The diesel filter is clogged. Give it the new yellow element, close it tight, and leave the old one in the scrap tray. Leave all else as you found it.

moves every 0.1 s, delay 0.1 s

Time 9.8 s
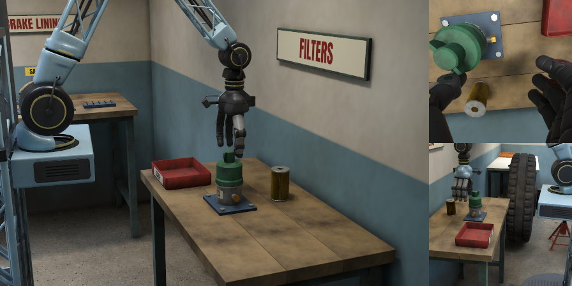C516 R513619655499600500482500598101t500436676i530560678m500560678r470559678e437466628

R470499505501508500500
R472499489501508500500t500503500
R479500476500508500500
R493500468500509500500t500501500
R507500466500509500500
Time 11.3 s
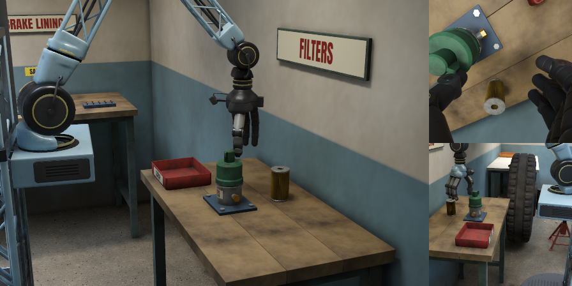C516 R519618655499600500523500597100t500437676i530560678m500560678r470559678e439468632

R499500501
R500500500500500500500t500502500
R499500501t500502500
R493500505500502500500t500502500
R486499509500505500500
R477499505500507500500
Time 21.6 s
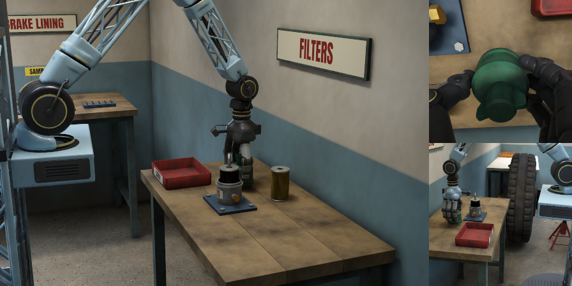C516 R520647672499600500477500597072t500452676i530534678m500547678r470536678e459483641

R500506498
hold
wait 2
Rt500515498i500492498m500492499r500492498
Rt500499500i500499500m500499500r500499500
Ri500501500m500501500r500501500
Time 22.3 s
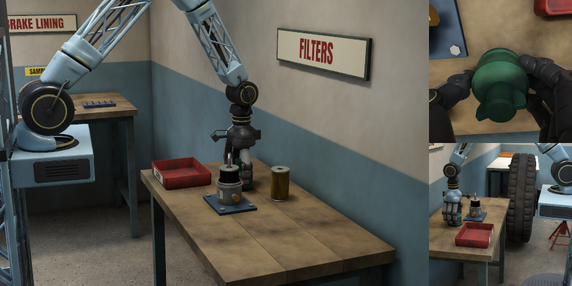C516 R520650672499600500478499597072t500451676i530534678m500547678r470536678e461485642

R500500500
Rt500501500i500502500m500501500r500501500
R500497500t500499500m500502500r500502500
R500486500t500496500i500506500m500506500r500506500
R500472500t500492500i500514500m500509500r500514500
R499456498t500489500i500518500m500510500r500517500
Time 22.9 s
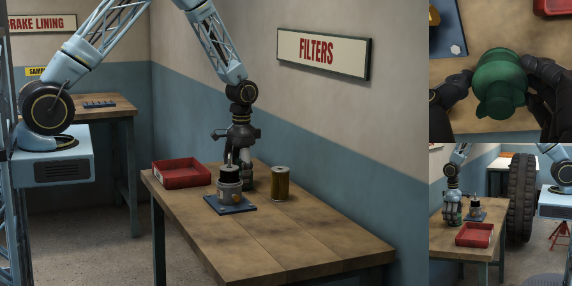C516 R520648672499600500478500597078t500448676i530537678m500550678r470539678e460484641

R499447496t500493500i500515500m500506500
R498444491t500497500m500502500
R496447486500500500500t500501500i500503500m500499500
R493453477t500502500m500498500
R491460467m500497500
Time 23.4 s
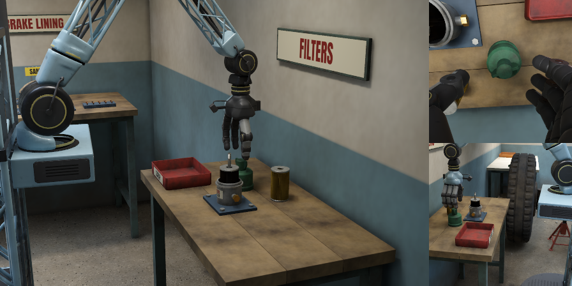C516 R519623669500600500478500597095t500440676i530555678m500558678r470555678e445471633

R489470457t500502500m500498500
R488481451
R486493447
R486502448
R489508459
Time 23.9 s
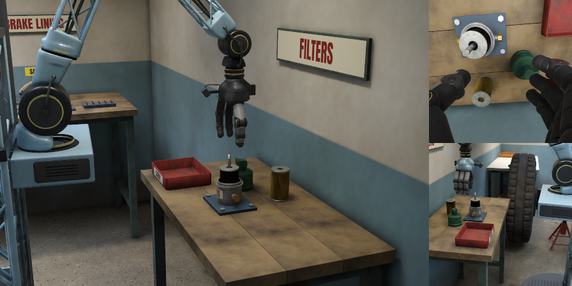C516 R513609647500600501478499597091t500442676i530555678m500556678r470556678e431462620

R492510472
R496508487
R499503495
hold
hold
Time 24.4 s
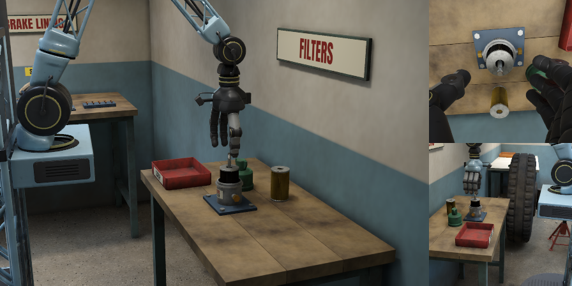C516 R509613634499600501478499597091t500442676i530555678m500556678r470556678e429461616

R500512500t500501500i500499500m500498500r500499500
R500525500t500504500i500495500m500495500r500495500
R500537500e526512510
R500540500t500505500i500495500m500495500r500495500
R499535500t500505500i500495500m500495500r500495500
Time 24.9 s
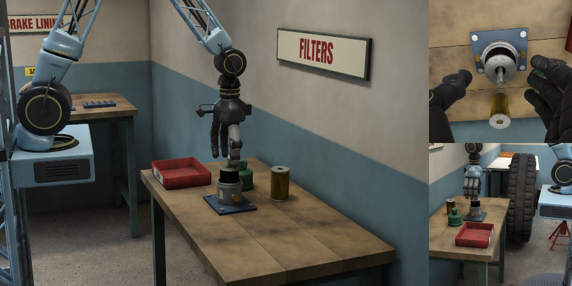C516 R509623634499600500478499598084t500445676i530551678m500552678r470552678e435464618

R500526500t500505500i500495500m500495500r500495500
R500514500t500505500i500495500m500495500r500495500
Rt500505500i500495500m500495500r500495500
Rt500505500i500495500m500495500r500495500
Rt500505500i500495500m500495500r500495500
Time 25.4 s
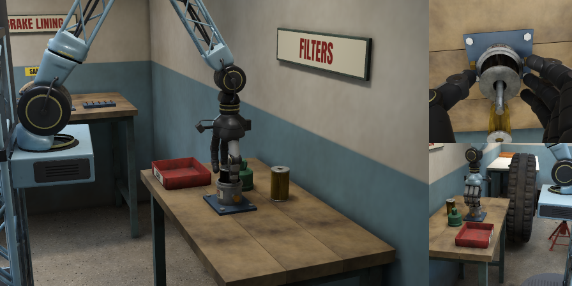C516 R509633635499600500478500597071t500451676i530545678m500545678r470545678e444469620

Rt500505500i500495500m500495500r500495500
Rt500505500i500495500m500495500r500495500
Rt500505500i500495500m500495500r500495500
Rt500505500i500495500m500495500r500494500
Rt500505500i500494500m500495500r500494500
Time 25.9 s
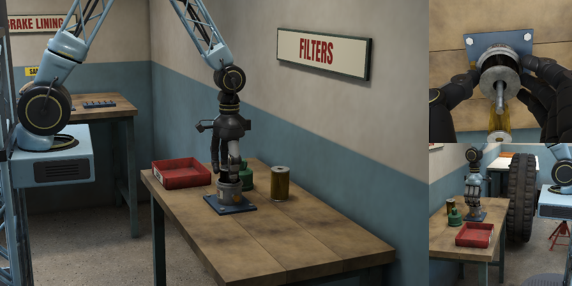C516 R509633635499600500478499597058t500457676i530538678m500538678r470538678e444468620

Rt500505500i500494500m500495500r500494500
Rt500500499i500494500m500500499r500494500
Rt500499500i500494500r500494500
Ri500494500r500494500
Ri500494500r500494500
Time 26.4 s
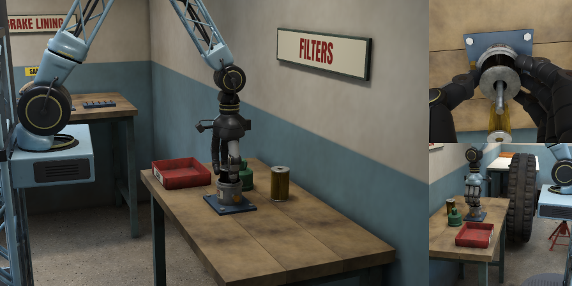C516 R509633635499600500478499597055t500459676i530529678m500537678r470529678e444468620

Ri500494500m500501501r500494500
Ri500494500r500494500
Ri500494500r500494500
Ri500494500r500494500
Ri500494500r500500499
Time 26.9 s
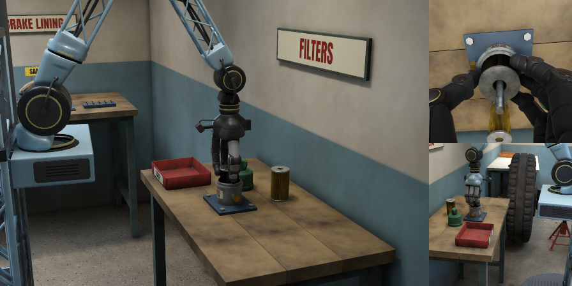C516 R509633635499600500478499597057t500458676i530521679m500539679r470522679e444468620

Rt500504499i500499499m500498499r500498499
Rt500508498i500498498m500496499r500496498
Rt500512498i500497498m500494499r500494498
Rt500510498i500496498
Rt500510498i500495498m500495499r500493498
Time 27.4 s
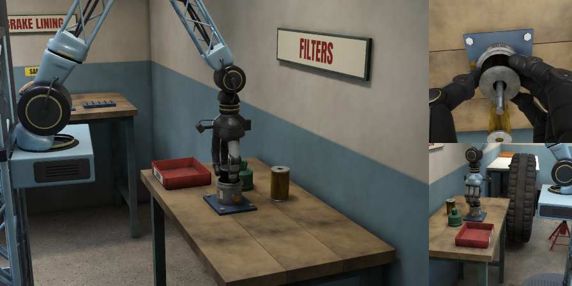C516 R509633635499600500478499597053t500461676i530520678m500536678r470521678e444468620

Ri500494498
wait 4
R500498500
R500489500
R500476500
R500462500
R500452500
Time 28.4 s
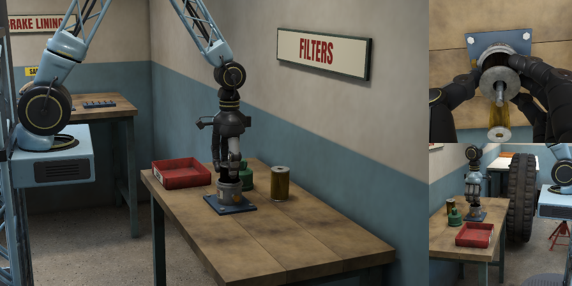C516 R509629635499600500478499597052t500461676i530520678m500536678r470520678e441467619

R500448500
R500447499
R500449500
R499451502
R494462508
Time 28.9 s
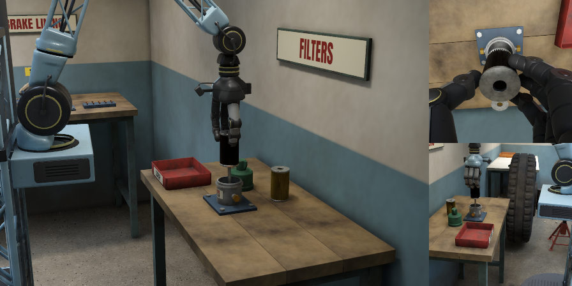C516 R509603635500600500478500597052t500461676i530520678m500536678r470520678e422459615

R489476516
R481492527
R475503536
R471511541
R470516543
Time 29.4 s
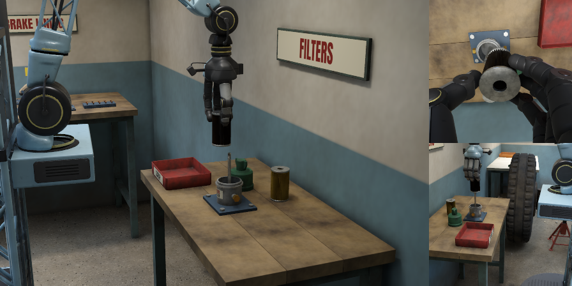C516 R502593645500600500478500597052t500461676i530520678m500536678r470520678e412456615

R469520543
R470521542
R470522541
R471522541
R471524541
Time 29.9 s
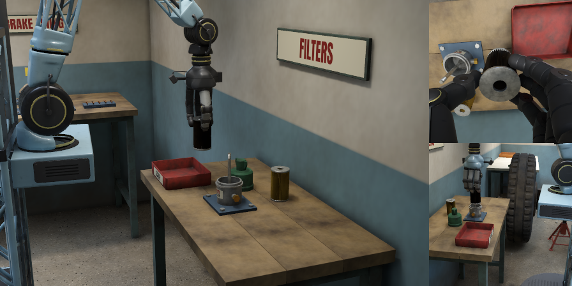C516 R487603666500600500478500597052t500461676i530520678m500536678r470520678e413457621

R471525541
R472526539
R473526537
R478523530
R484518522e506506519
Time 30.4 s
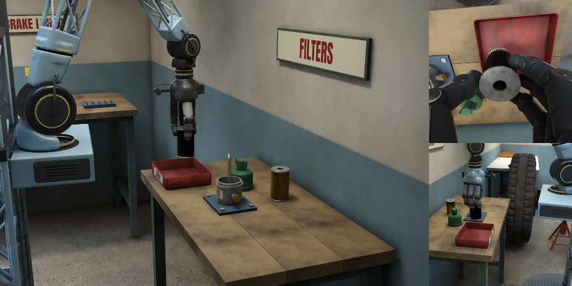C516 R473616687500600499478501597052t500461676i530520678m500536678r470520678e419460632

R492510511
R497503504
hold
hold
R500512500501500500500
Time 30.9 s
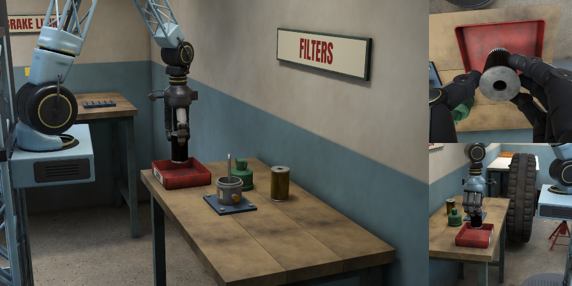C516 R469621693500600500478500597052t500461676i530520678m500536678r470520678e421462637

R500525500501500499500
R501534500
R500533500
R500525499
R500516500i500495499m500495499r500495499
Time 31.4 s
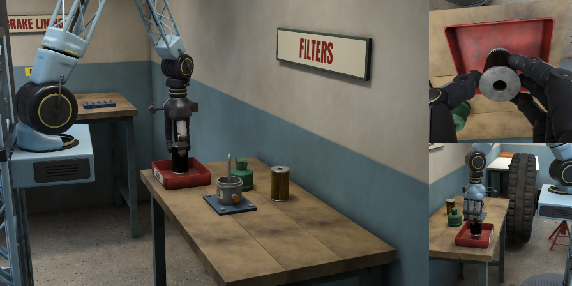C516 R469633693500600501478500597052t500461676i530520678m500536678r470520678e428466643

R500506500
hold
hold
hold
Rt500507499i500496499m500496499r500496499
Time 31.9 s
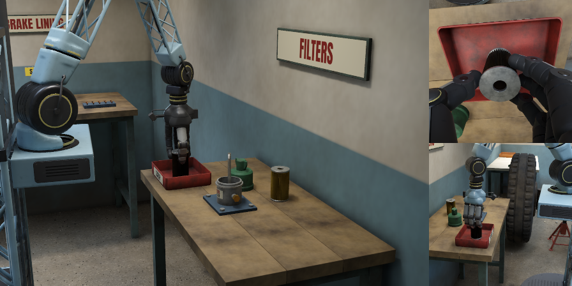C516 R469637693500600501478499597053t500460676i530520678m500536678r470520678e431468646

Rt500502500i500499500m500499500r500499500
Rt500499500i500501500m500501500r500501500
hold
Rt500499500i500501500m500501500r500501500
R500498500t500499500i500501500m500501500r500501500
R500487500t500497500i500503500m500503500r500504500
R501476499499500501500t500493500i500510500m500507500r500510500
R509472494t500488499i500517499m500510500r500517499
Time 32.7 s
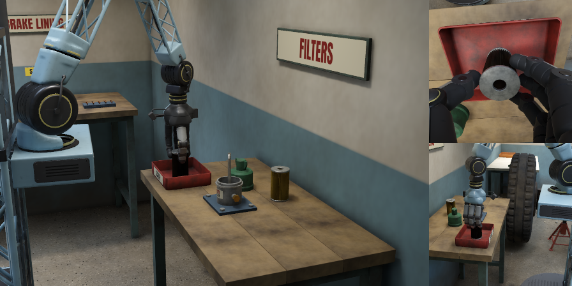C516 R469635693500600501478499597057t500458676i530522678m500538678r470522678e429467645

R520478489t500488500i500521499m500512500r500520499
R534485481t500488500i500521500m500512500r500520500
R543490475t500490500i500517500m500511500r500516500
R549493471t500494500i500510500m500506500
R551496471t500497500m500502500
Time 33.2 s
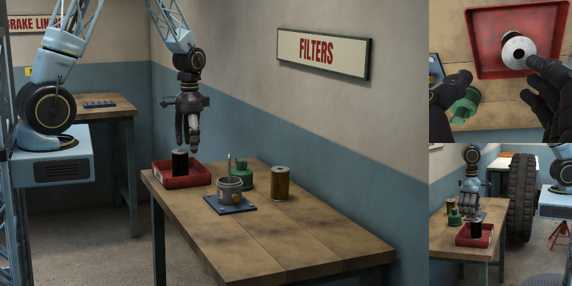C516 R481625686499600500478500597087t500444676i530548678m500554678r470547678e429464636

R551497471t500501500m500499500
R551498471m500498500
R550498471t500503500m500497500
R550499471t500503500
R551500471t500503500
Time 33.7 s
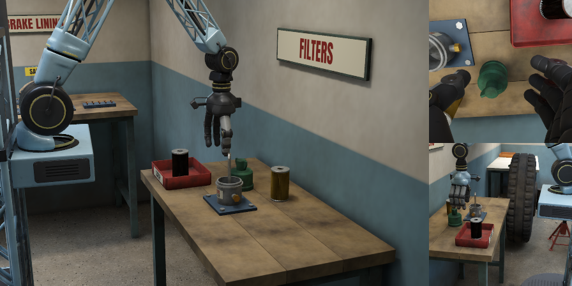C516 R506623671499600500478499597089t500442676i530552678m500554678r470552678e440468629

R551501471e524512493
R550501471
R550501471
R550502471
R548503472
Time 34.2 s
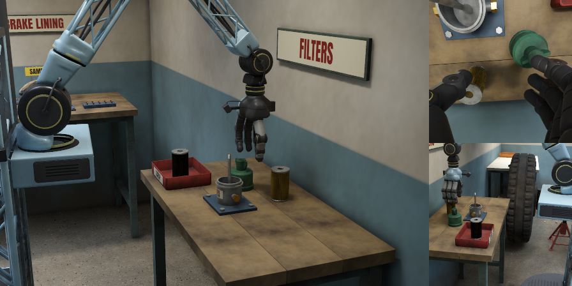C516 R532624656499600500478499597085t500445676i530552678m500553678r470552678e454475624

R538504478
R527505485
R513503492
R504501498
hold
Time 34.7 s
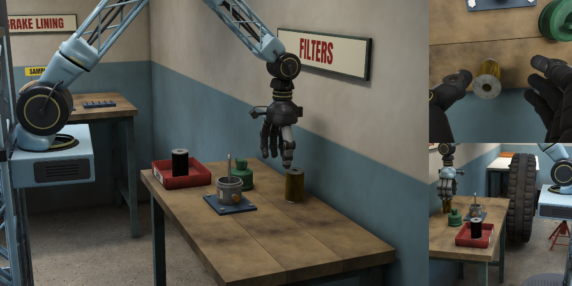C516 R549626646499600500478499597085t500445676i530552678m500553678r470552678e464482620

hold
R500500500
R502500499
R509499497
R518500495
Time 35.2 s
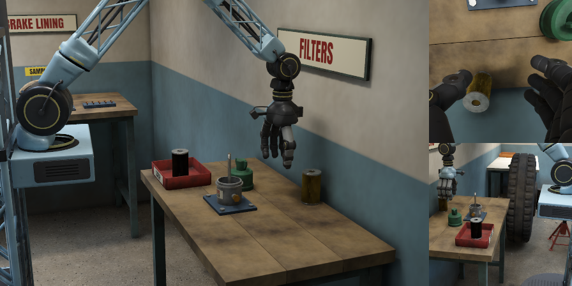C516 R549626646499600500478500597085t500445676i530552678m500553678r470552678e464482620

R526500493
R528500492
R523499493
R516499495
hold
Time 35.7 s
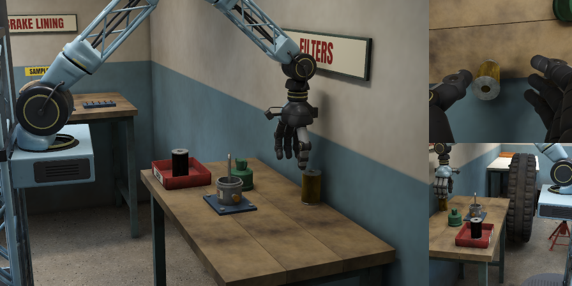C516 R561625642499600500478499598085t500445676i530552678m500553678r470552678e470487619

R502500499
hold
hold
R511500497
R521500494
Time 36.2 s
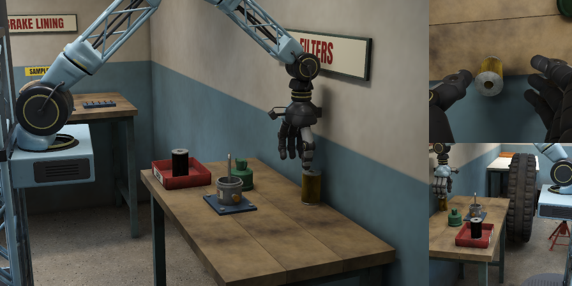C516 R562625641499600500478499597085t500445676i530552678m500553678r470552678e471488618

R525500492
R520501493
R512499496
hold
hold
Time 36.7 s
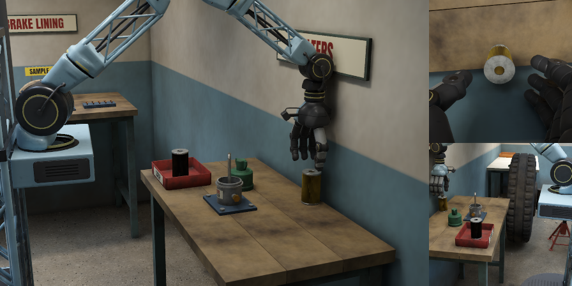C516 R571625638499600500478499597085t500445676i530552678m500553678r470552678e477494617

R502500500500500499500
Rr500501500
hold
R501502500t500502500i500498500m500498500r500498500
R501513501t500505500i500495500m500495500r500495500
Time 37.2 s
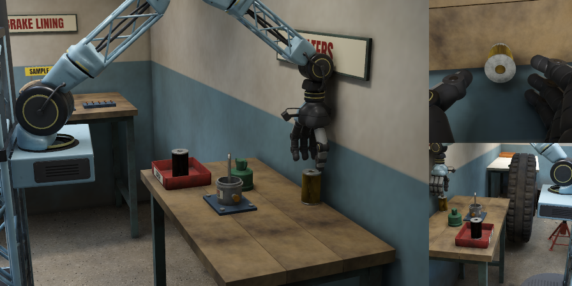C516 R572625638500600500477500597085t500445676i530552678m500553678r470553678e476493617

R502526501t500505500m500495500
R502532500t500505500i500495500m500495500r500495500
R502528500t500505500i500495500m500495500r500495500
R502517500t500505500i500495500m500495500r500495500
Rt500505500i500495500m500495500r500495500
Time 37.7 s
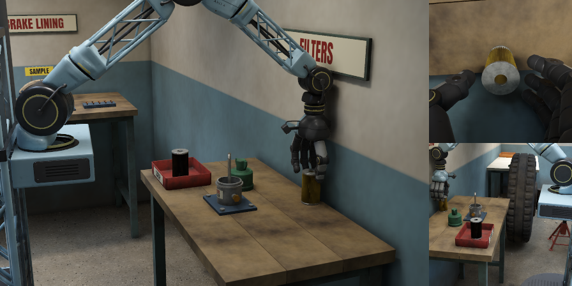C516 R572636638501600501477499597074t500450676i530546678m500547678r470548678e480498617

R501502501t500505500i500495500m500495500r500495500
Rt500505500i500495500m500495500r500495500
Rt500505500i500495500m500495500r500495500
Rt500505500i500495500m500495500r500495500
Rt500505500i500495500m500495500
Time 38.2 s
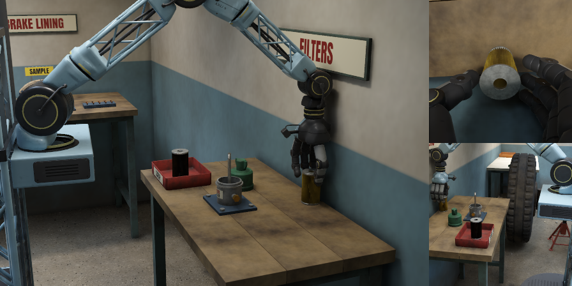C516 R572638638501600501476499597060t500457676i530539678m500540678r470543678e481499617

Rt500505500i500495500m500495500r500495500
Rt500501500i500495500m500495500
Rt500499500i500495500m500500499r500495500
Ri500495500m500501500
Ri500495500m500501500r500495500
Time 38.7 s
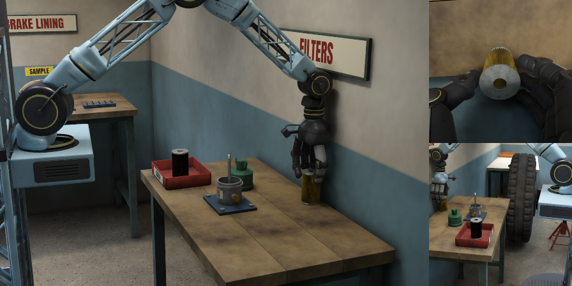C516 R572638639501600501476499597054t500459676i530532678m500536678r470539678e481499617

Ri500495500
Ri500496500r500495500
Ri500496500
Ri500496500r500495500
Ri500495500
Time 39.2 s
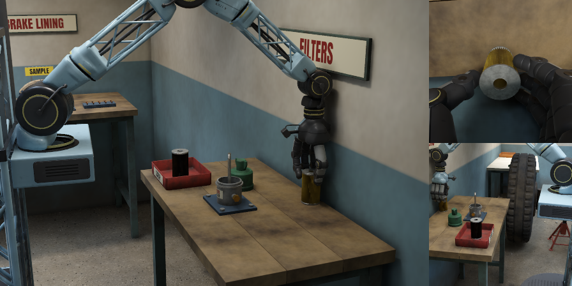C516 R572638639501600501476499597055t500459676i530526678m500538678r470535678e481499617

Ri500501500r500495500
hold
Ri500502500r500495500
hold
Rr500495500
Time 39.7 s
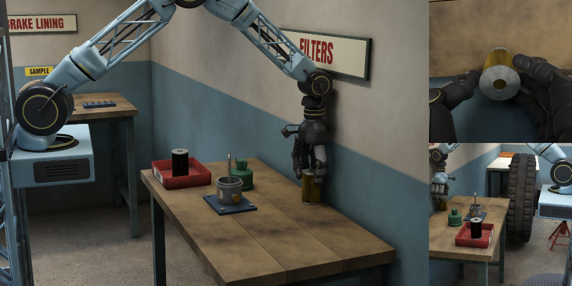C516 R572638638501600501477500597055t500459676i530526678m500537678r470531678e481499617

Rr500495500
hold
Rr500495500
R501500500r500495500
Rr500495500
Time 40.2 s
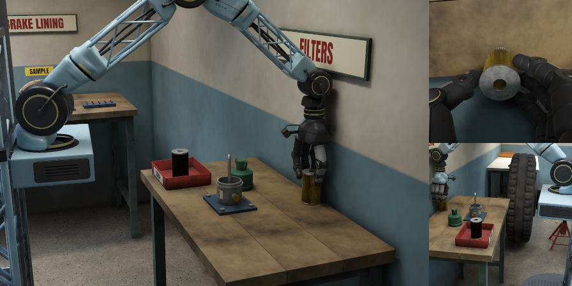C516 R572638638501600501477500597055t500459676i530526678m500537678r470526678e481499617

Rr500495500
Rr500495500
R501499500r500495500
R500489500r500495500
R497476499r500495500
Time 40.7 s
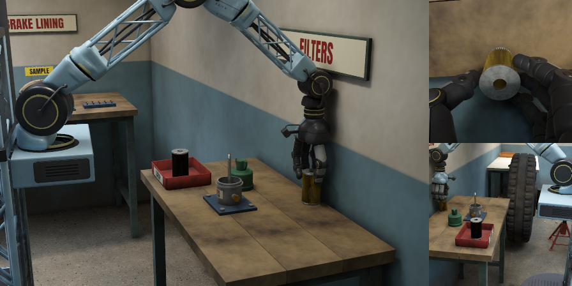C516 R572638638501600501477500597055t500459676i530526678m500537678r470520678e481499617

R487463499r500494500
R474458498r500494500e469468501
R462458497r500494500e462463500
R456459497r500494500
R454462496r500494500
